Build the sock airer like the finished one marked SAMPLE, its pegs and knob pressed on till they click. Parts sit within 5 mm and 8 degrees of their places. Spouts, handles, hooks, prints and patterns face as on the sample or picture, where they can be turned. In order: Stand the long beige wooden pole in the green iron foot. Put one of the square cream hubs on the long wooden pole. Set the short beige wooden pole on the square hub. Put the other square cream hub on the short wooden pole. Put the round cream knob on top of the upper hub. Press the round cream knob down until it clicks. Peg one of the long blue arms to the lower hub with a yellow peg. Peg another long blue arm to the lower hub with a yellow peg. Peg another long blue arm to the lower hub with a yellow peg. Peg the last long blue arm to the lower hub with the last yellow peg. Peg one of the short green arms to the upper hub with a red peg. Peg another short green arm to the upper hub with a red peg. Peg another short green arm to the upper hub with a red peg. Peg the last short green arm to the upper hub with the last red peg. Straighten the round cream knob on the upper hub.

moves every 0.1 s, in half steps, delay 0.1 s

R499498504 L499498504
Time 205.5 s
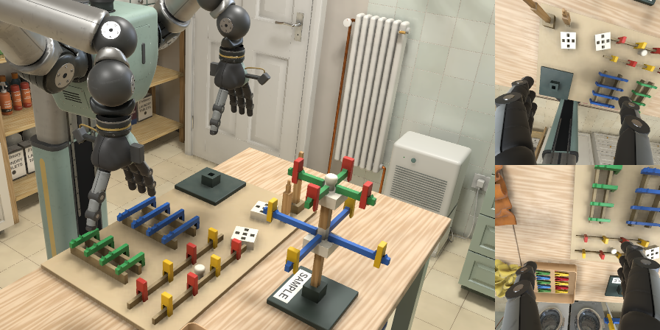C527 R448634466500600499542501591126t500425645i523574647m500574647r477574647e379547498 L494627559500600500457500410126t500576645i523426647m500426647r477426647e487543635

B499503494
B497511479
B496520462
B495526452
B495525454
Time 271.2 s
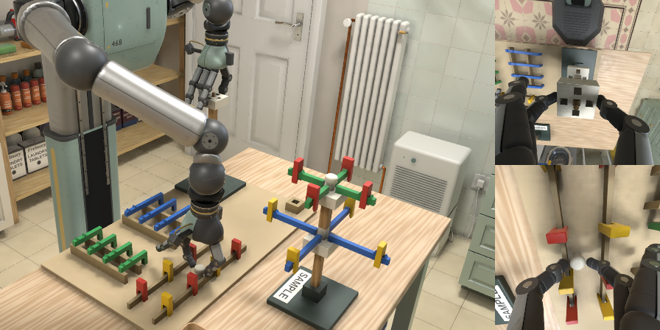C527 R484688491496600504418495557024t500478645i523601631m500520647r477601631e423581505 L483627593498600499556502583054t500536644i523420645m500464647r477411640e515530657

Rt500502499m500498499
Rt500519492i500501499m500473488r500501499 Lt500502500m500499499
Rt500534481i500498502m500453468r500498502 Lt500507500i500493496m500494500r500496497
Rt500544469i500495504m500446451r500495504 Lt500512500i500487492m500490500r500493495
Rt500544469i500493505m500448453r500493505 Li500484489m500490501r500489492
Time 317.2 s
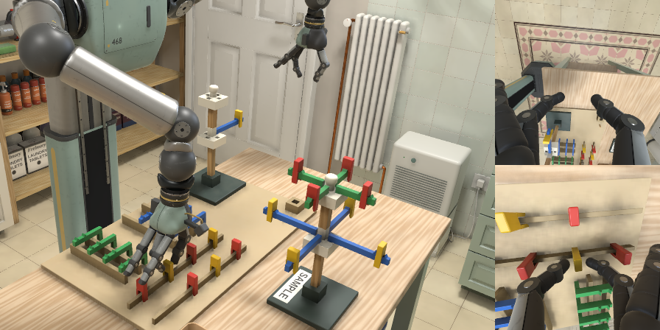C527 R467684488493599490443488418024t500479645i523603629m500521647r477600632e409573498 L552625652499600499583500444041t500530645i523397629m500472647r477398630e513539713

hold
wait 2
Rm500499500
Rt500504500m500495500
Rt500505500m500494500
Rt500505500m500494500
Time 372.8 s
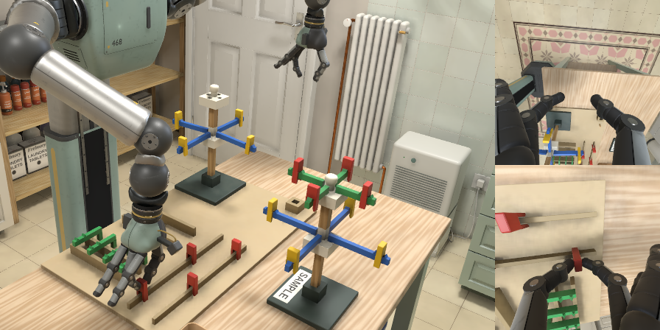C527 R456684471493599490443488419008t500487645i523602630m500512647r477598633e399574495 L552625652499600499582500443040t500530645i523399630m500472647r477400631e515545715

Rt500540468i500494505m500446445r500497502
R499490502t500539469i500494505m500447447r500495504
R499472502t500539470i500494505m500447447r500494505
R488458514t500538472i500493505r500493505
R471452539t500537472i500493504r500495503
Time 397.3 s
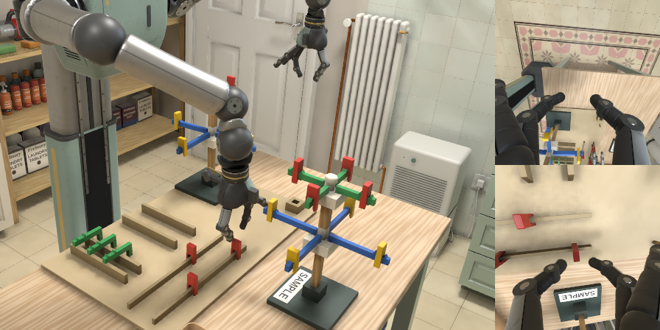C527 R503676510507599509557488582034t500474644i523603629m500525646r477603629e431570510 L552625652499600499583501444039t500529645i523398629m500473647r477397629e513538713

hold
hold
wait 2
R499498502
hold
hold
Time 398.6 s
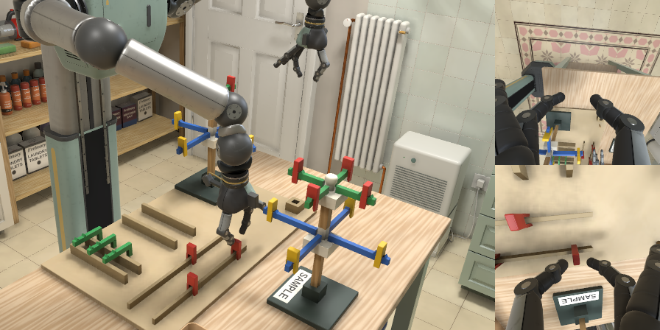C527 R503681510508599509557488581026t500477644i523603629m500521646r477603629e431573511 L552625652499600499583501444039t500529645i523398629m500473647r477397629e513538713

R497518501t500501500i500500499m500499500r500500501
R497510501t500506498i500499500m500492498
Rt500498501i500501499m500507503r500502499
Rt500498501i500504496
Ri500504496m500505502
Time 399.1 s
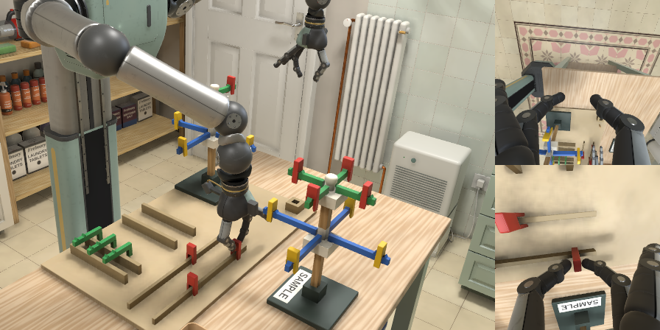C527 R504684510508599509557488581017t500481644i523599632m500516646r477603629e432575511 L552625652499600499583501444039t500529645i523398629m500473647r477397629e513538713

Rt500500501i500503497m500499501
Rt500504501m500495500
Ri500503497
Rt500505500m500494500
Rt500506500m500495500
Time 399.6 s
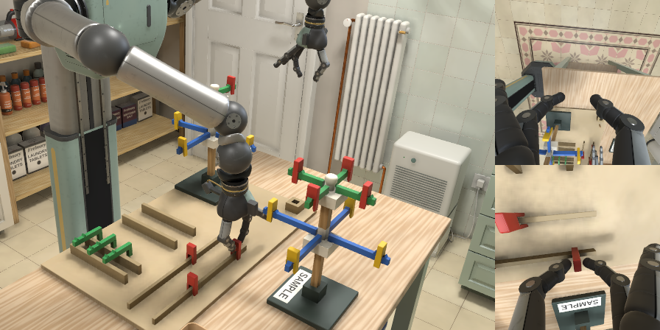C527 R504684510508599509557488581014t500483645i523599632m500515647r477603629e432575511 L552625652499600499583501444039t500529645i523398629m500473647r477397629e513538713

Rt500506500m500495500
Rt500501500m500498500
Rt500516492i500502498m500474486r500498501
Rt500531480i500499501m500454464r500496504
Rt500541468i500496503m500446444r500494505
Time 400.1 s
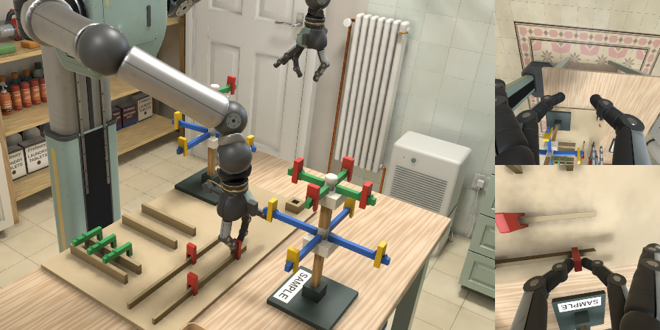C527 R504684510508599509557488581007t500486645i523599632m500511647r477602630e432575511 L552625652499600499583501444039t500529645i523398629m500473647r477397629e513538713

R497496501i500494504m500447445r500494505
R497480501t500539470i500494504m500446445r500494505
R493462500500496500500t500538471i500493504r500494505
R479458495496474499500i500493504r500493505
R463462494494450498500i500493504e477474484
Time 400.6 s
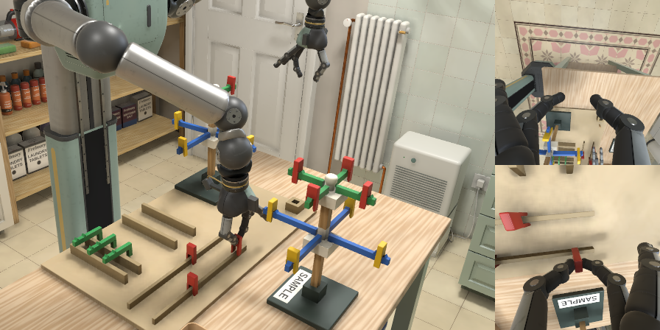C527 R503679510507599509554488583004t500489643i523590639m500511646r477593637e430570510 L552625652499600499583501444039t500529645i523398629m500473647r477397629e513538713

R454462490494434498500i500493504
R450462488493428500500i500493504r500497502e466470482
R447464488493426500500i500493503r500497502e465472484
R446466490493426500500e465478484
R447472488493426500500e461478483
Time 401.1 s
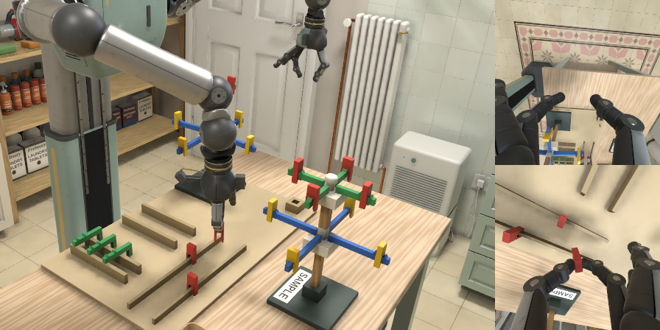C527 R490669507504600505493495600004t500489643i523579644m500511646r477587641e419562504 L552625652499600499583501444039t500529645i523398629m500473647r477397629e513538713

R443480488494426501500e461486483
R439488487494426501500e461494483
R439494487494426501500e459502482
R437500486495424504500e461506483
R437504486497424505500e463498487
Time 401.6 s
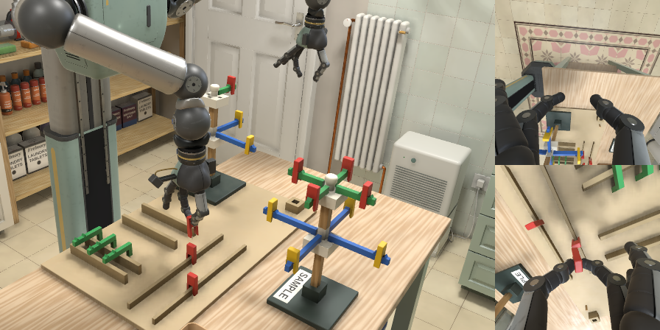C527 R476666504502600501435500576004t500489643i523578645m500511646r477586642e409560499 L552625652499600499583501444039t500529645i523398629m500473647r477397629e513538713

R439506487497426505500e462498489
R436504488497426505500e454506486
R436504488497426505500
R434506487498424506500e455506488
R436504488498426506500e452510489
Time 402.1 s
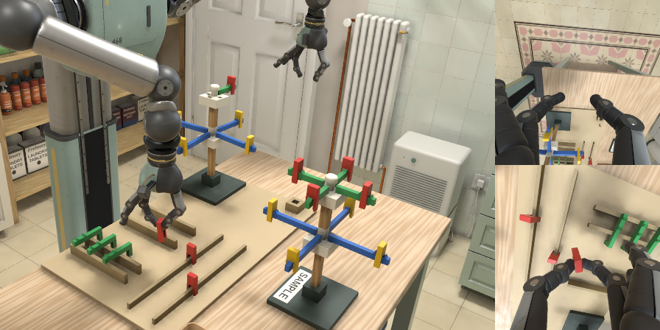C527 R460667500498600497401498515004t500489643i523578645m500511646r477586642e396561496 L552625652499600499583501444039t500529645i523398629m500473647r477397629e513538713

R437504486498426506500
R437504486500426507500
R439504487499428509500
R440506488499428509500
R444508491502434508500e455518496
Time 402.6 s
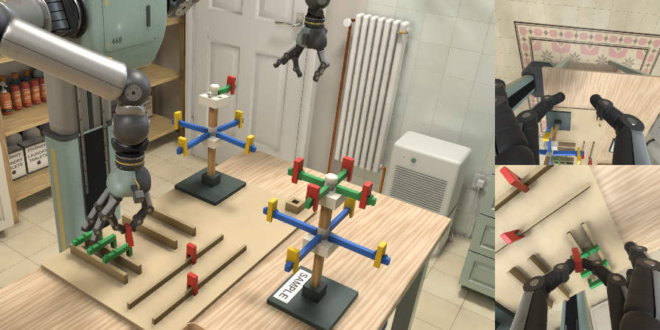C527 R441669496495600493419491442004t500489643i523578645m500511646r477586642e380562493 L552625652499600499583501444039t500529645i523398629m500473647r477397629e513538713

R458514493503452507500
R475520495499472504500
R489514498499488502500
R497504501500496500500
hold
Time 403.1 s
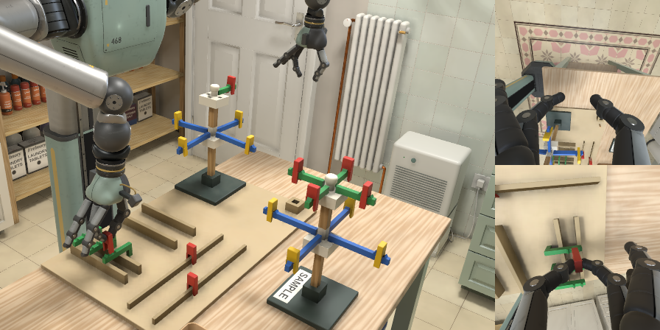C527 R433673494493599491441489420004t500489643i523578645m500511646r477586642e375565493 L552625652499600499583501444039t500529645i523398629m500473647r477397629e513538713

hold
hold
hold
R501504506496500502500t500537472m500446444e514508500
R504508508492500504500
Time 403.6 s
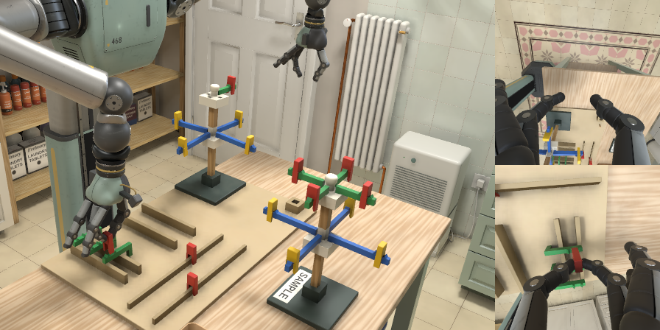C527 R433673494493599491442488420004t500489643i523578645m500511646r477586642e376566493 L552625652499600499583501444039t500529645i523398629m500473647r477397629e513539713

R503510507
R501510503497500501500
R497518501
R497520501
R497522501
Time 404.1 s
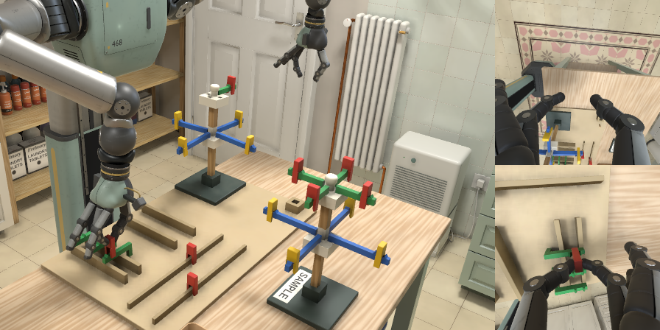C527 R434677495491599487442484420004t500489643i523578645m500511646r477586642e379568493 L552625652499600499583501444039t500529645i523398629m500473647r477397629e513539713

R497524501
R498524499e504522498
R496524499e499526497
R494528498t500537472m500445446
R497526498
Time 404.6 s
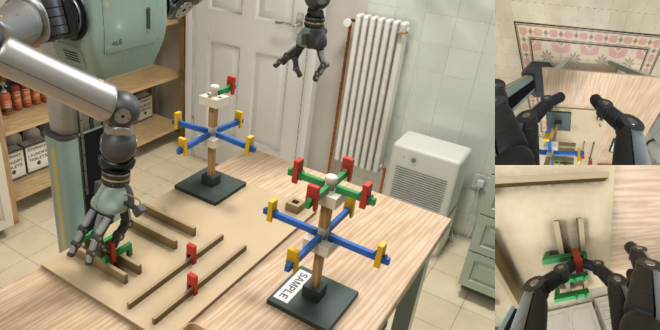C527 R434680495491599487442484420004t500490642i523578645m500512646r477586642e380571492 L552625652499600499583501444039t500529645i523398629m500473647r477397629e513539713

R494520498
R494520498
hold
hold
R494504498
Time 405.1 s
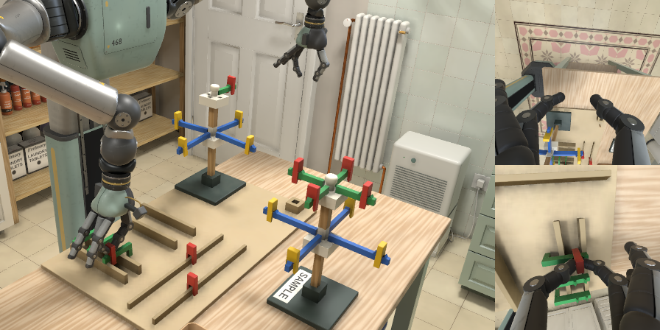C527 R434681495491599487442484420004t500491642i523578645m500513645r477586642e380572492 L552625652499600499583501444039t500529645i523398629m500473647r477397629e513539713

R494488498
R495464497
R499440504
R509428533
R523426559
